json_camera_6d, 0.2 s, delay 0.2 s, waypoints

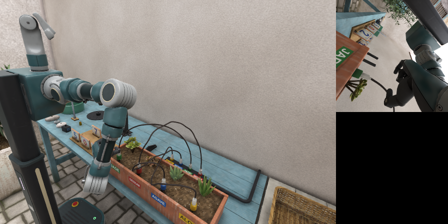R -261 150 791, 45 -37 81, -87 -39 31, 30, tips 16 16 107, 16 78 107, 7 44 75, -10 40 66, -22 39 59. Base. Camera 690, 6 -91 -40
{"arm": {"position": [-0.261, 0.150, 0.791], "rotation": [-0.198, 0.843, 0.500, -0.870, -0.386, 0.306], "gripper": 0.030, "thumb": [0.016, 0.016, 0.107], "index": [0.016, 0.078, 0.107], "middle": [0.007, 0.044, 0.075], "ring": [-0.010, 0.040, 0.066], "little": [-0.022, 0.039, 0.059]}, "base": [0.000, 0.000, 0.000]}

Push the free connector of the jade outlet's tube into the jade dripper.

{"arm": {"position": [-0.262, 0.151, 0.789], "rotation": [-0.198, 0.843, 0.500, -0.870, -0.386, 0.306], "gripper": 0.029, "thumb": [0.016, 0.016, 0.107], "index": [0.016, 0.078, 0.108], "middle": [0.007, 0.044, 0.074], "ring": [-0.010, 0.040, 0.066], "little": [-0.021, 0.039, 0.059]}, "base": [-0.065, 0.000, -0.001]}
